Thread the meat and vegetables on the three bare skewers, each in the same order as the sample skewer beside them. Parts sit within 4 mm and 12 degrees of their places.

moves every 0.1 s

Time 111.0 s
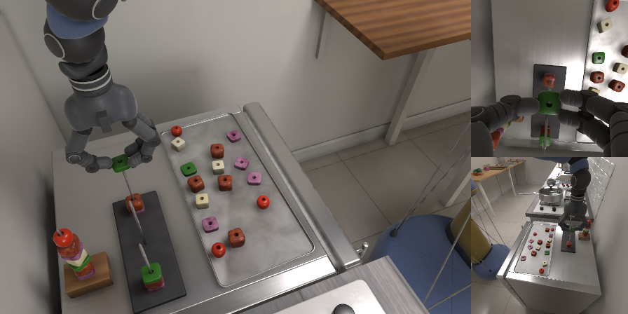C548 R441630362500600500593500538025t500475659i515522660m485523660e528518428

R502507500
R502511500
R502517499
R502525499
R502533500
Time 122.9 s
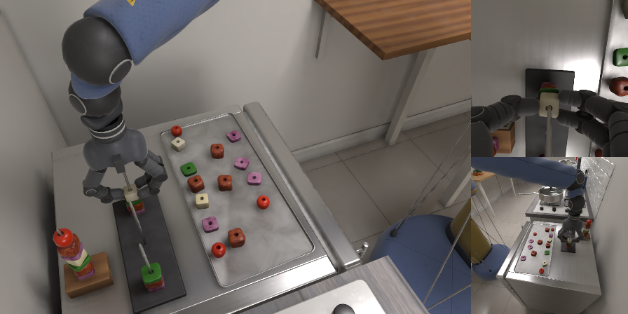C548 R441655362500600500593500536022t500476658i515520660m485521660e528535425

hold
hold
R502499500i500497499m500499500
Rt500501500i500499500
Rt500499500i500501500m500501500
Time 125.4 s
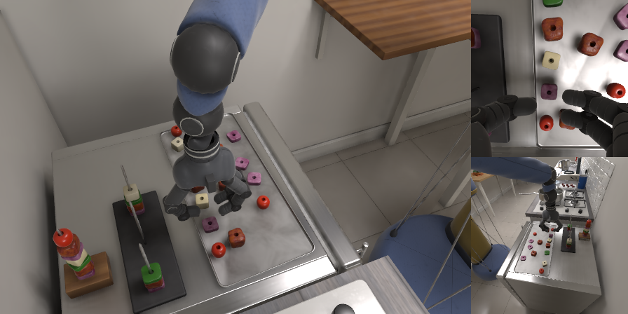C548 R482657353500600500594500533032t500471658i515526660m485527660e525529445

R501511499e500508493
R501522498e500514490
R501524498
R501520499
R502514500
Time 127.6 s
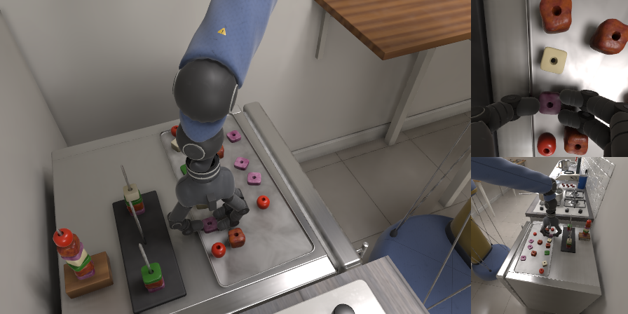C548 R482670353500600500594500533024t500476659i515522661m485522661e525536442

Rt500499500i500499499m500499499
Rt500501499i500498499m500498499
Ri500498498m500498498
Rt500503499i500497499m500497499
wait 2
R501487500
R499473499
R495461497
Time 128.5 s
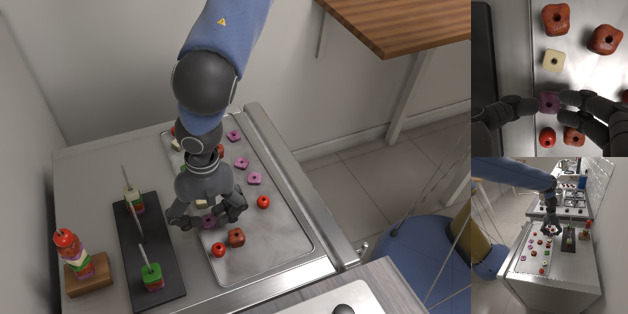C548 R481664353500600500594500533023t500475658i515521660m485522660e525533443

R491455494
R485451492
R482453491
R479454491e506477480
R477455490
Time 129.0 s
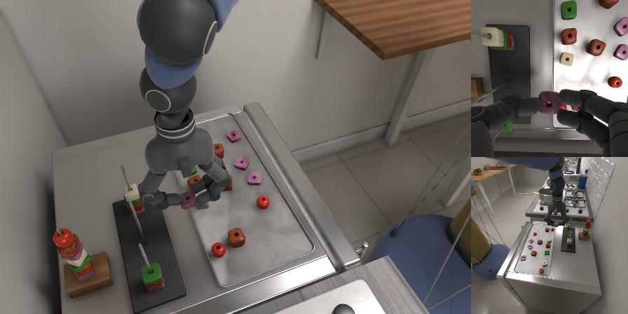C548 R472640349500600500594500533023t500475658i515521660m485521660e527519438

R475457489
R472460487e510484463
R470468486e513486454
R468476486e514498450
R474487488e512512454
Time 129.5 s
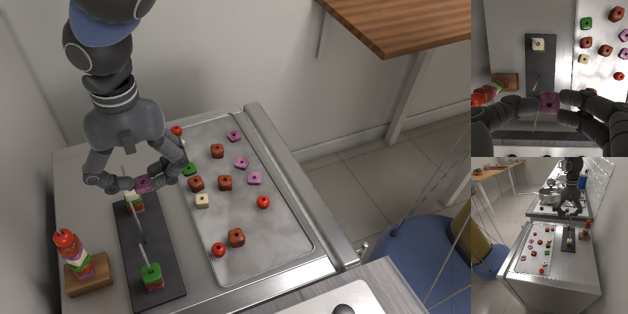C548 R455621343501600500594499533023t500475658i515521660m485521660e532511419

R481494491e510517461
R491498496t500504498i500497499m500496499e506514476
Re503507489
R502498501
hold
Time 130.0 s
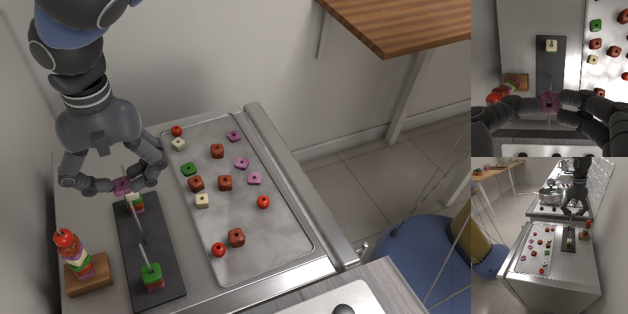C548 R449619341500600500594500533023t500476658i515521660m485521660e535513411

R503501499
R503512501
R503521503
R503522503
R503517501
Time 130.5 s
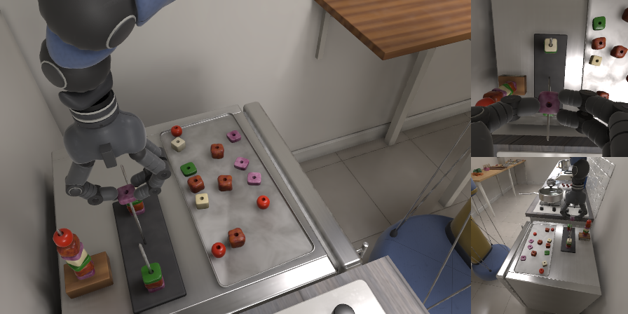C548 R450626341500600500594500534023t500476658i515521660m485521661e533517412

R503512500
R502509500
R502507500
R502508500
R502515500
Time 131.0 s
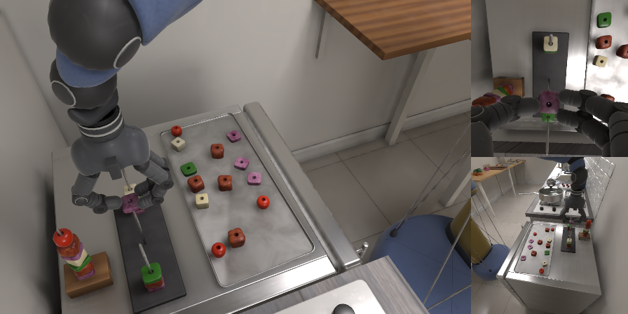C548 R450633341500600500594500533023t500476658i515521660m485521660e533521412

R502522500
R502531500
R502536499
R502536500
R502531500
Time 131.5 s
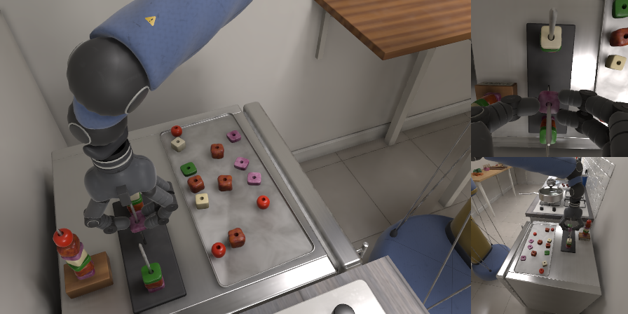C548 R450649341500600500594500533023t500476658i515521660m485521661e533532409

R502521500
R502512500
R502504500
hold
R502498500
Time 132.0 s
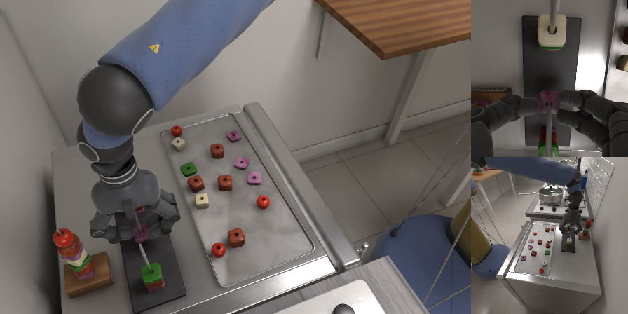C548 R450658341500600500594500533023t500476658i515521660m485521661e533537409

hold
hold
hold
R503498500
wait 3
R503499500t500502499i500498499m500498499
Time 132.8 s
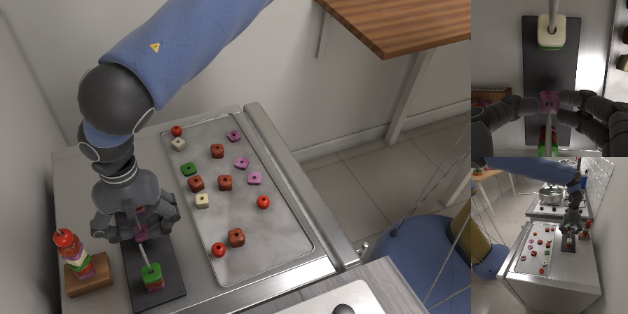C548 R450658341500600500594500533023t500476658i515521660m485521661e533537409

Rt500501500i500499500m500499500
Rt500498500i500502500m500502500
R502497501t500497500i500503500m500503500
R502490505t500495500i500505500m500505500
R503483511t500493500i500509500m500509500
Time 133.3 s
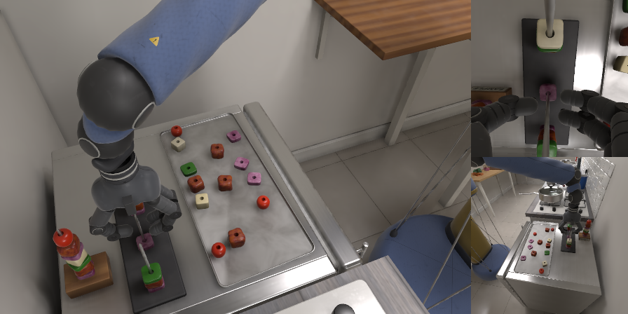C548 R450655343500600500594500533030t500472659i515524660m485524661e532536411

R507485522t500495500
R513492531500499500500
R523496531500495499500
R532499523500490499500
R532501518500482500500
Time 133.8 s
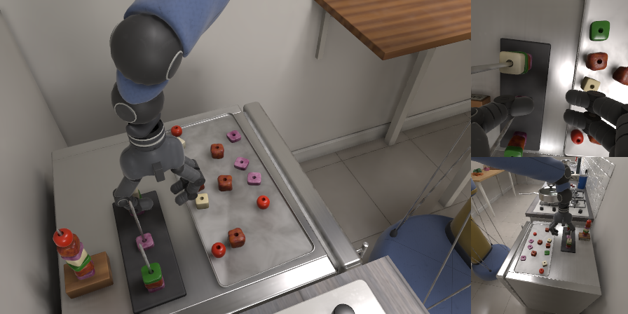C548 R461653357499600500590501544041t500468659i515531660m485531661e526525435

R527501517500474499500e498486522
R524501517500471499500
R523501517500470499500
R523503518501471499500e499497520
R523502518500471500500e498502522
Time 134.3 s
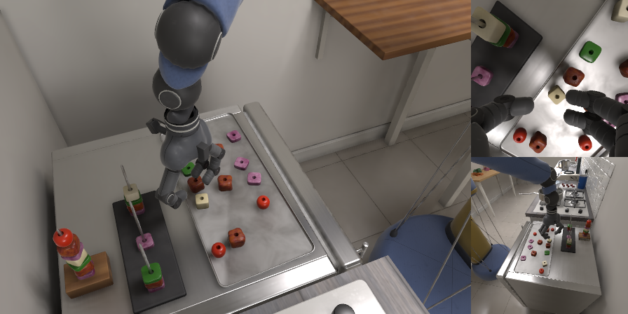C548 R474655367500600500553500585041t500468659i515531660m485531661e526517449

R522502518500471499500
R523501518500471499500e500498521
R524502518500471500500e499504523
R523503518501473500500e500501521
R520501515501481499500
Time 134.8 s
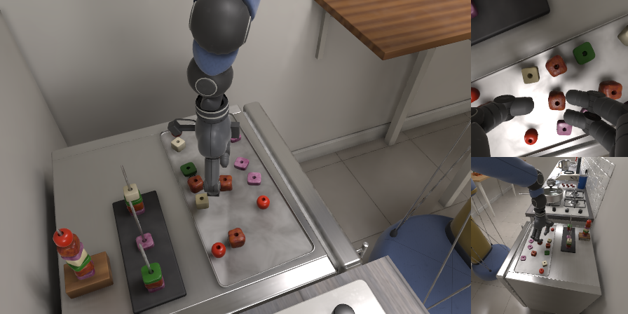C548 R486656377500600500502500600041t500468659i515531660m485531661e526515462

R516501512500490499500
R510500507500496500500
R504499503500499500500
hold
hold
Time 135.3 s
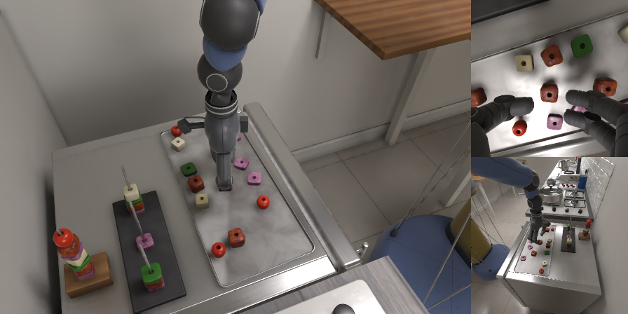C548 R489657380500600500496500600041t500468659i515531660m485531661e526514466

hold
hold
R501498499
R500498499
hold
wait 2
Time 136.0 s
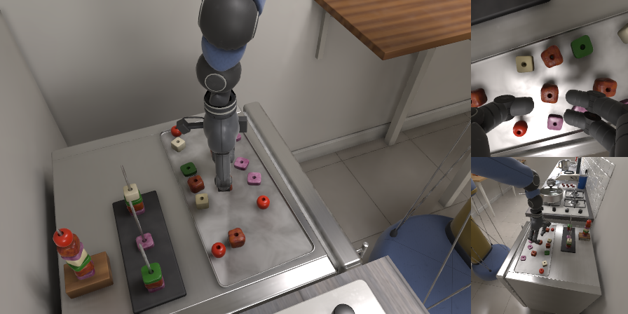C548 R489657379500600500496500600041t500468659i515531660m485531661e526514466

R502510499
R503522498
R502524499
R500518499
R501513499
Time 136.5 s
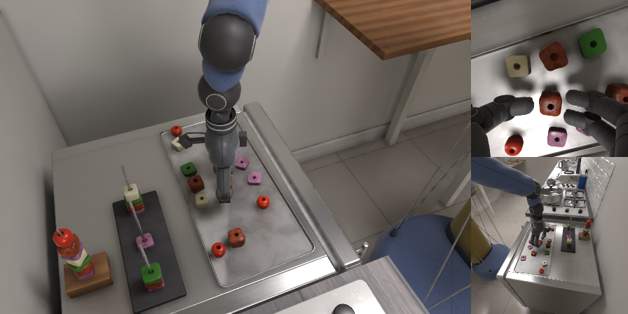C548 R489668379501600500496500600041t500468659i515531660m485531661e525520464

R502508499
R502502500
hold
hold
hold
R501499499t500508500i500494499m500494499
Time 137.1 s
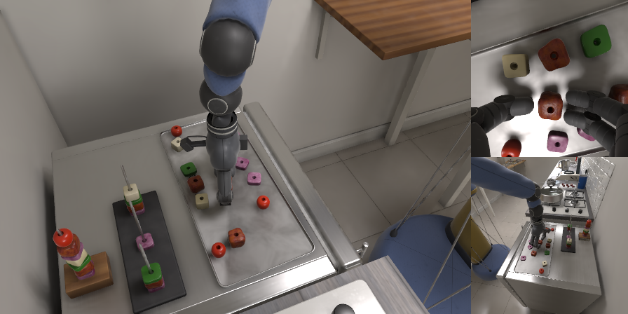C548 R489669379500600500496500600040t500468659i515531660m485531661e525522464

hold
Ri500495500
Ri500495500m500495500
Rt500496500i500495500m500500501
Rt500497500i500499500m500499500
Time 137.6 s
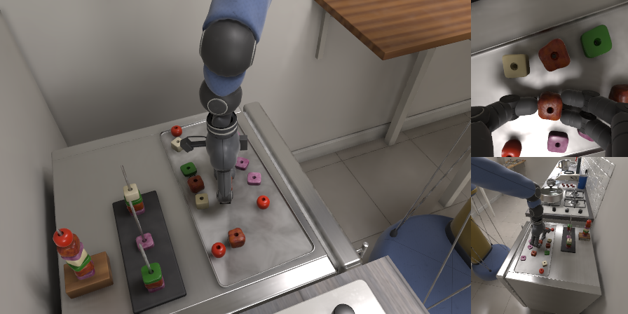C548 R489669379500600500496500600028t500474659i515524660m485525660e525522464

Rt500500499i500500499m500499499
Rt500503498i500499498m500497498
Rt500505499i500497499m500496499
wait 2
Rt500503499i500497499m500497499
hold
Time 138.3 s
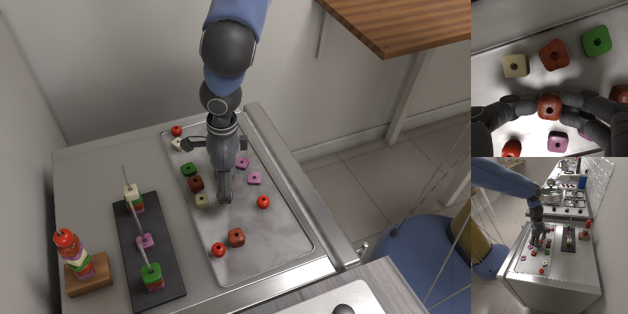C548 R489669379500600500496500600026t500474659i515523660m485524660e525522464

R501491499
R500479499
R495468494500503500500
R488461486500507500500
R482461480501514500500e502486481
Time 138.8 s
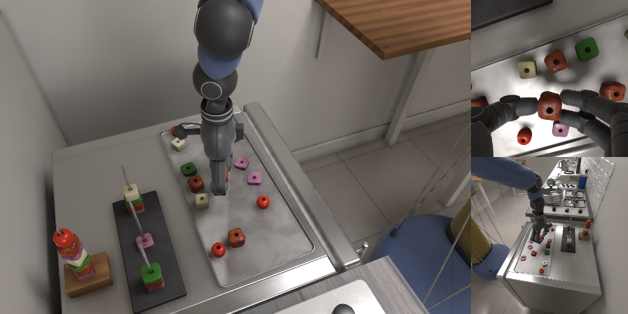C548 R486657376500600499501501600026t500474658i515523660m485524660e526516463

R477463474501523500500e501492474
R474467472500529500500e500500471
R473470472500530500500
R473471472500530500500
R473471470500530500500
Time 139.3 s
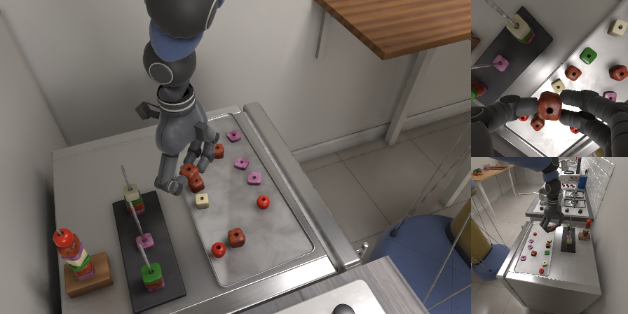C548 R471639362501600499551500586026t500474658i515523660m485524660e526514449

R473472470500530501500
R472470470501530501500
R473471471501528501500e510501446
R474472471500526501500e514498441
R478475475500520501500
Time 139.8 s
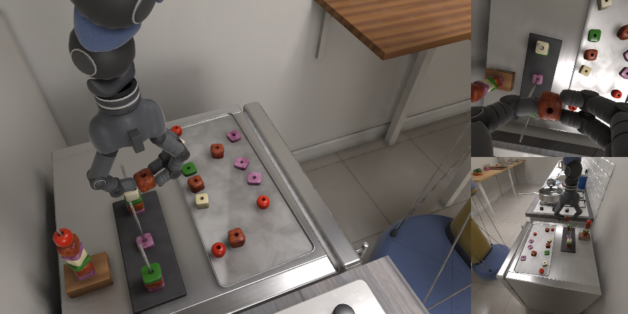C548 R455625346501600500589499546026t500474658i515523660m485524660e531513423

R484481482500510501500
R490488490500503501500
R497494496
hold
hold
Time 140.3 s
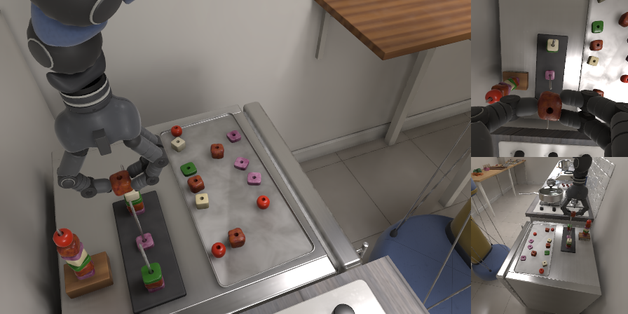C548 R449619341501600499593500537026t500474658i515523660m485524660e534515411

R503511502
R503522503
R502524502
R501518501
R502512500
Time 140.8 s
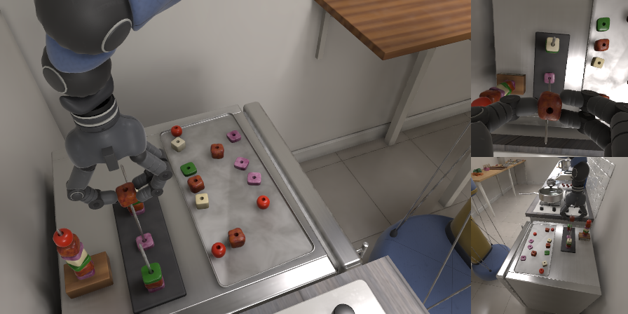C548 R449629341501600500593500538026t500474658i515523660m485524660e533520412

R502508500
R503508501
R503510501
R502515500
R502521499
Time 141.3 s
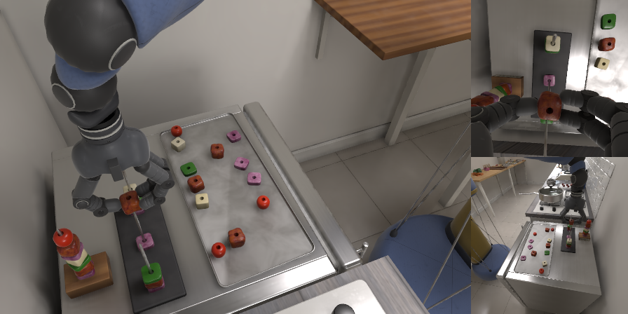C548 R449635341500600499593500538026t500474658i515523660m485523660e532524412

R502530500
R502536500
R502536500
R502531500
R502521499
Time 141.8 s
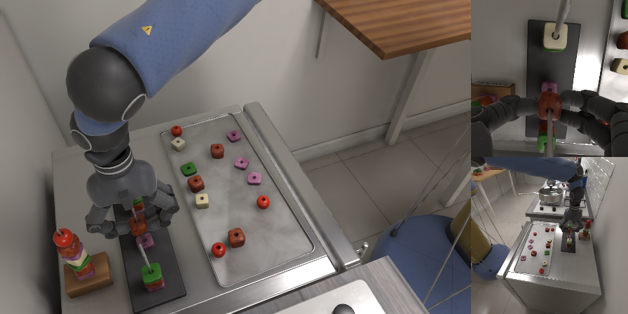C548 R449654342501600500593499538026t500474658i515523660m485523660e533537409

R503511499
R503504500
hold
hold
hold
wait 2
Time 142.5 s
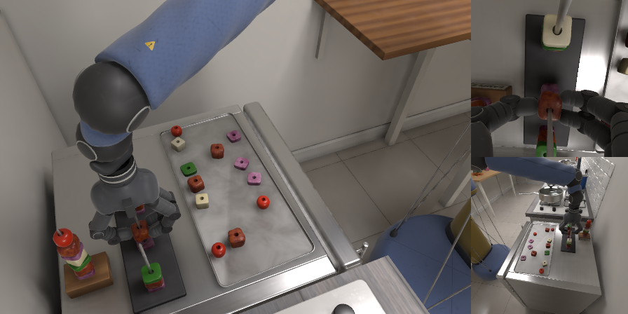C548 R449658341500600499593500538026t500474658i515523660m485523660e533539409

R503499501
hold
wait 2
Rt500501500i500498500m500498500
Rt500500501i500499500m500499500
Rt500498500i500502500m500502500
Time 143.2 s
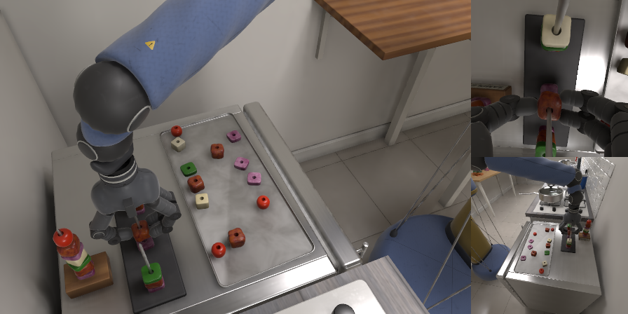C548 R450658341500600499593500538027t500474659i515523660m485524660e532539409

Rt500497500i500503500m500503500
Rt500496500i500505500m500505500
Rt500494500i500507500m500507500
Rt500496500
Ri500504500
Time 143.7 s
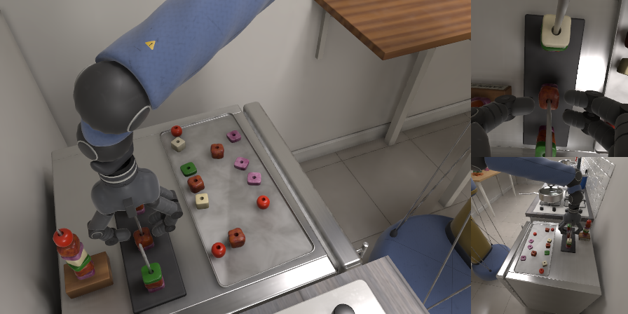C548 R450658341500600499593500538040t500468659i515530660m485530660e532539409

hold
hold
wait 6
R503494503
R503486508
R506484519
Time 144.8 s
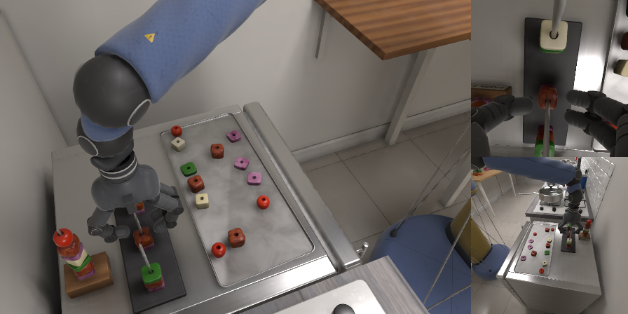C548 R450656343500600499593500538042t500467659i515531660m485532660e531536413

R511488533
R521494537500501500500
R534497532500502500500e490486552
R544498525500505499500e493491548
R547500522500509499500
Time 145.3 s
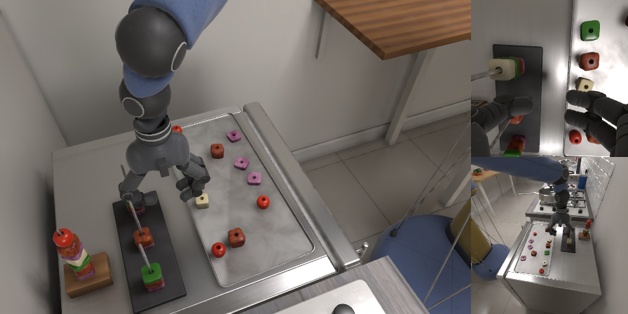C548 R464652359499600499594501534042t500467659i515531660m485532660e525527443

R547502524501512499500
R547503526501514499500
R547504527500514499500
R545505527500513498500e501505539
R544505526500513498500
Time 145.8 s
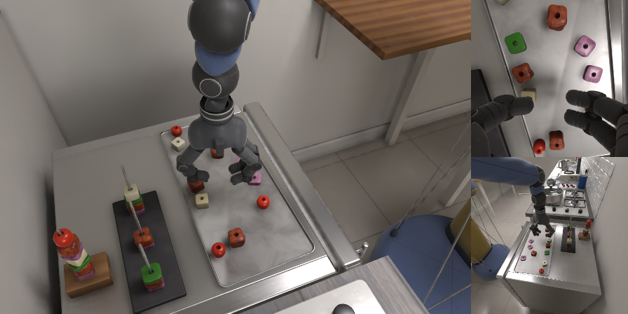C548 R489655374499600499600501510042t500467659i515531660m485532660e525528469

R543504525500512499500
R537504522501509499500
R527503516501505499500
R517502508
R507500503
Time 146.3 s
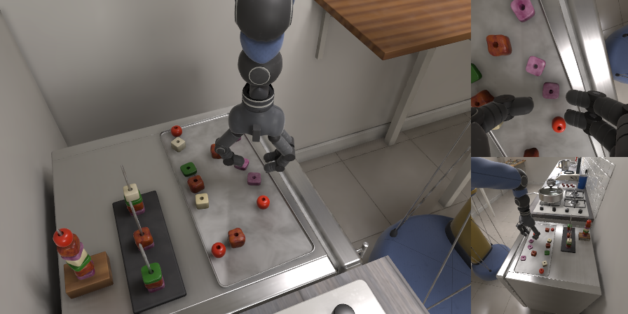C548 R506657384499600500600501496042t500467659i515531660m485532660e526530482

R502499500500500499500
hold
hold
hold
hold
R500499499
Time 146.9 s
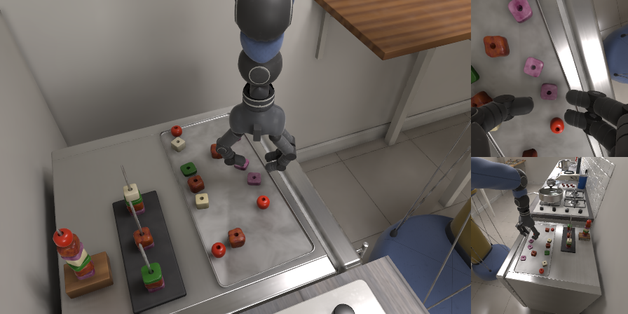C548 R507657384500600500600500496042t500467659i515531660m485532660e526530483

hold
hold
R501498499
hold
R502500499t500505500i500496500m500495500
R502511499t500504499i500499499m500498499
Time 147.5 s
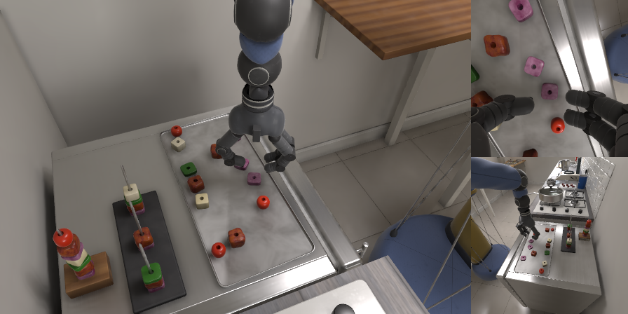C548 R506658384500600500600500496038t500469659i515530660m485530660e526531482

R501521499t500505498i500497499m500497499e499512495
R501523499t500499500i500499500
R501518500t500501500i500498500m500498500
R501512500t500502500i500498500m500497500
R502509500t500501501i500499501m500498501
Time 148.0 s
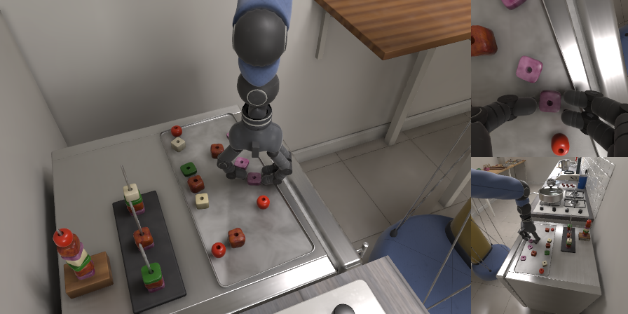C548 R506669384500600500600500496032t500472658i515527659m485527660e526536480

Rt500501500i500499500m500499500
Rt500499500
hold
hold
Rt500505500i500496500m500495500
hold
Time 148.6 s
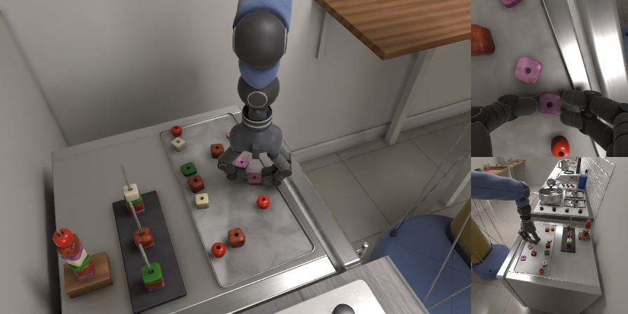C548 R506669384500600500600500496028t500474658i515525660m485525660e526537480

Ri500496500
Rt500503500i500496500m500496500
Rt500498500i500496500m500501500
Ri500500501m500499500
Rt500500499i500499499m500499499
Rt500503499i500499499m500497499
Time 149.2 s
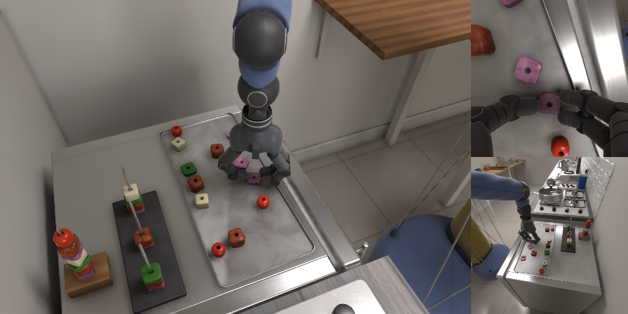C548 R506669384500600500600500496024t500475658i515522660m485522660e526537480

Rt500504499i500497499m500496499
hold
hold
R501487499t500504499e500492500
R498475498
R489466495500499500500i500497499m500496499
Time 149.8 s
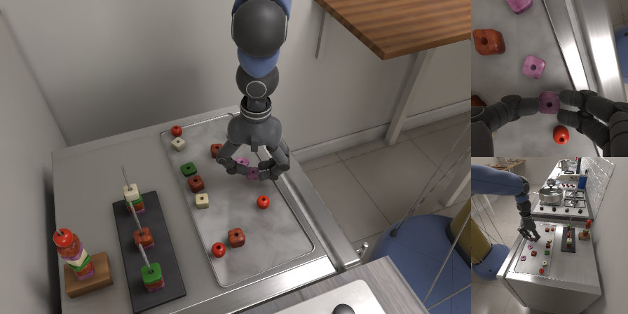C548 R505663384500600500600500496023t500476659i515521660m485522660e526533481

R481466492500498500500
R470464488500496500500
R465468486501493500500e499480479
R461470484501491500500
R460472484500491500500
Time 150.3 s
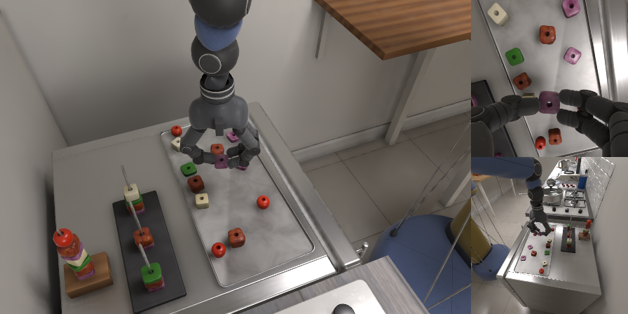C548 R486645377501600500600499508023t500476659i515521660m485521661e526523472

R460473484500492501500
R460474485500492501500
R460474485500491501500
R459474484500491501500e502488461
R460475484500492501500
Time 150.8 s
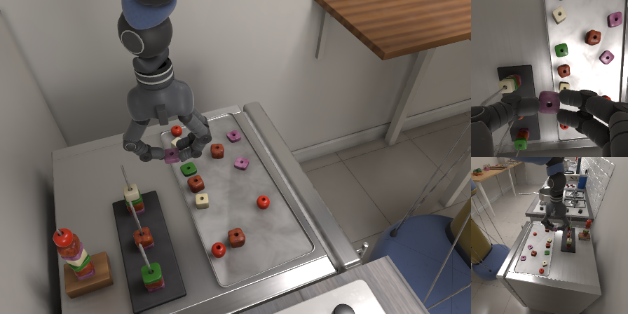C548 R462632369501600499597499524023t500476659i515521660m485521661e526516455

R461474484501492501500
R462475485501492501500
R464476485500494502500
R473482489500497502500
R483488493
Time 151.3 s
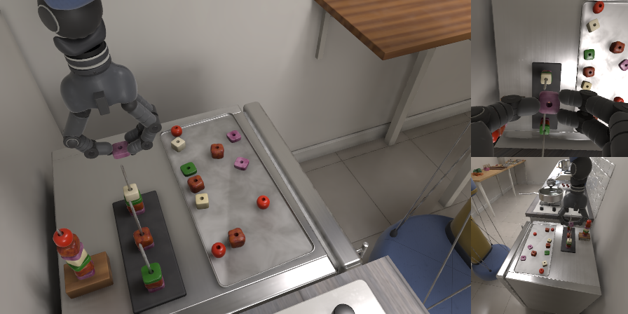C548 R443620362501600500594499534023t500476659i515521660m485521661e529514431

R493493497
R499497499500500501500
hold
R503499500
hold
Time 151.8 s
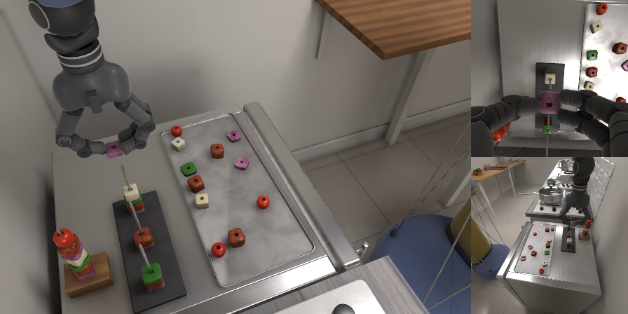C548 R441619361500600499594500535023t500476659i515521660m485521661e530514427

R502500500
R503510501
R503521503
R502522503
R502517501
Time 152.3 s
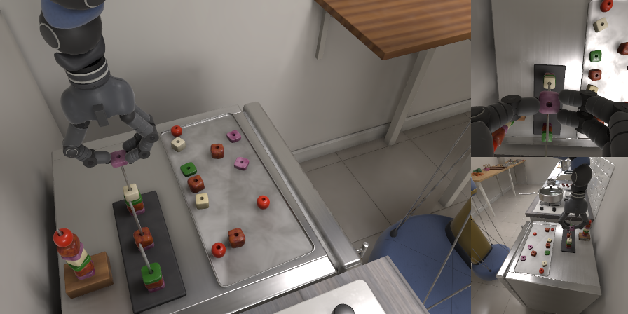C548 R441628362500600500594500535023t500476659i515521660m485521661e529518428

R503512500
R502508499
R502507500
R502510500
R502516500
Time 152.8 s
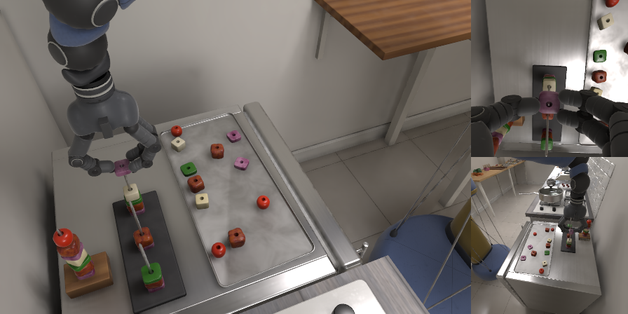C548 R442634362500600499594500535023t500476659i515521660m485521661e528522428

R502522500
R502527499
R502529499
R502522500
R502512500
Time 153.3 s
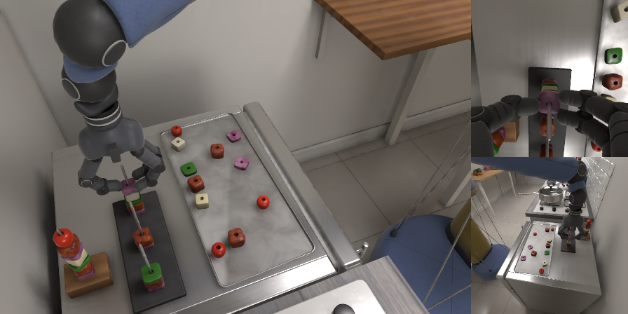C548 R441648362500600500594500535023t500476659i515521660m485521661e528531427

R503505500
hold
hold
hold
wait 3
Ri500498499m500496497
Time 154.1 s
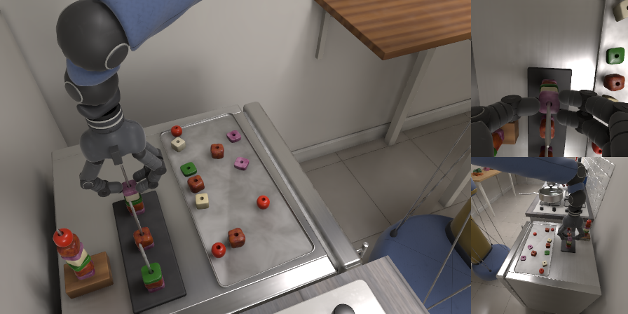C548 R442649362500600499594500535023t500476659i515521660m485521661e527532427

hold
hold
Rt500502499i500499500m500498499
R503500500t500501500i500500501m500500501
R503499500t500498500i500502500m500502501
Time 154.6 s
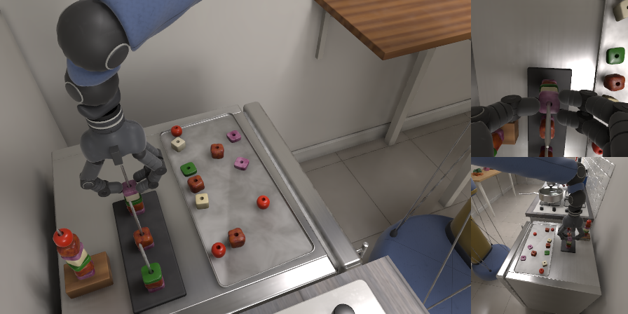C548 R442649362500600499594500535023t500476659i515521660m485521660e527532427

R502497501t500497500i500503500m500503500
R502489503t500495500i500505500m500505500
R503482506t500493500i500508500m500509500
R505483516m500507500
R509490527t500497500
